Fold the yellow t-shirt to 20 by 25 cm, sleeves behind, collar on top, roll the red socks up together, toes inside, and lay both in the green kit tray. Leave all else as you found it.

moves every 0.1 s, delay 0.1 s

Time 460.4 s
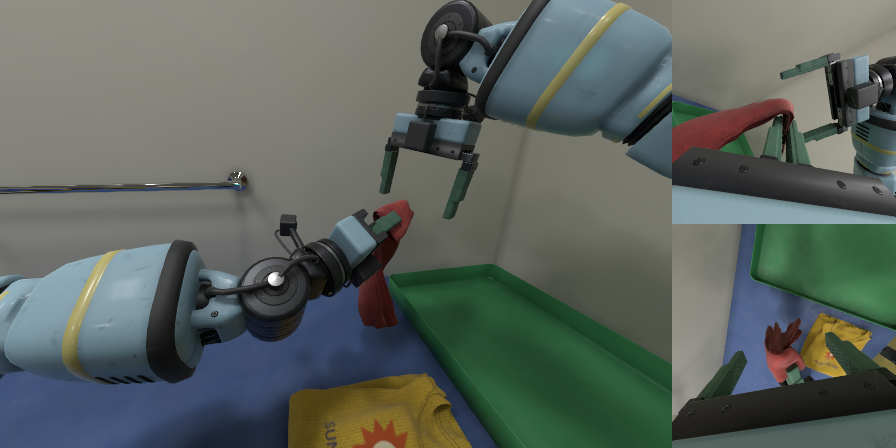C518 R531525350488599512567517428110e578506288 L522527343572479566533426441007e411535278 E492518

L500502500513496512500
L500503500513496512500e504487498
L500503500513496511500
L500503500513497512500
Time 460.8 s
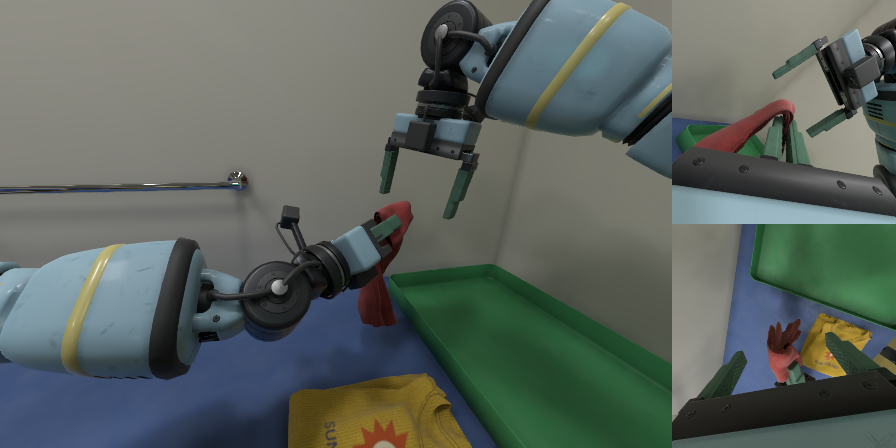C518 R531525350488599512567517428110e578506288 L522528343572479566548446431007e412530277 E492518

L500502500513497512500
L500502500513496512500
L500503500513496512500e506486497
L500503500512496512500
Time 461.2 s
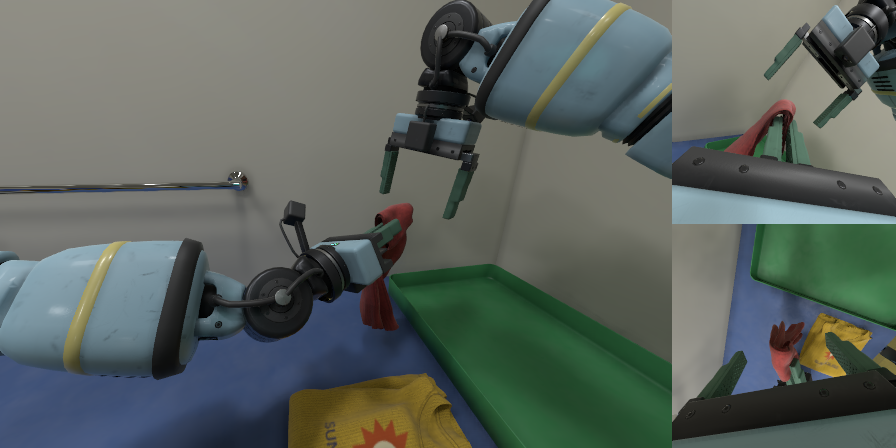C518 R531525350488599512567517428110e578506288 L522529343572479566559469426007e413526276 E492518

L500503500512496511500
L501502500513497512500
L500503500512497511500
L499501501508497507500
